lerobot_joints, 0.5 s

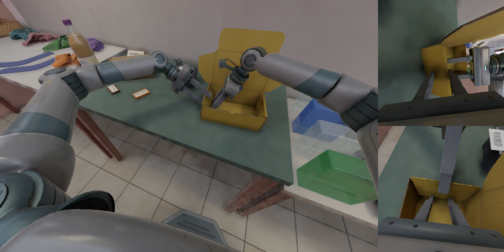R joints 87 19 -84 87 97 -72 -24, 647 59 32, -1 42 -91, 100 1 0, 46. L joints 81 48 -84 94 130 -53 30, 646 103 67, 2 -83 -55, 1 -55 83, 46. Torso joints 587. Base. Head 17 49. Camera 130 24 465, 62 19 -76, 30 -96 0
{"right_j1.pos": 87.4, "right_j2.pos": 18.8, "right_j3.pos": -84.2, "right_j4.pos": 86.7, "right_j5.pos": 97.0, "right_j6.pos": -72.2, "right_j7.pos": -24.4, "right_grip.pos": 36, "left_j1.pos": 81.4, "left_j2.pos": 47.8, "left_j3.pos": -83.7, "left_j4.pos": 93.9, "left_j5.pos": 129.7, "left_j6.pos": -52.6, "left_j7.pos": 30.4, "left_grip.pos": 36, "t1.pos": 587.1, "forward.pos": 0.0, "left.pos": 0.0, "turn_left.pos": 0.0, "pan.pos": 17.2, "tilt.pos": 49.2}

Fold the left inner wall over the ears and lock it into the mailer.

{"right_j1.pos": 87.8, "right_j2.pos": 16.2, "right_j3.pos": -85.7, "right_j4.pos": 85.0, "right_j5.pos": 97.0, "right_j6.pos": -70.4, "right_j7.pos": -23.5, "right_grip.pos": 36, "left_j1.pos": 81.3, "left_j2.pos": 47.7, "left_j3.pos": -83.6, "left_j4.pos": 93.9, "left_j5.pos": 129.8, "left_j6.pos": -52.4, "left_j7.pos": 30.4, "left_grip.pos": 36, "t1.pos": 584.9, "forward.pos": -0.1, "left.pos": 0.1, "turn_left.pos": 0.0, "pan.pos": 17.2, "tilt.pos": 49.2}
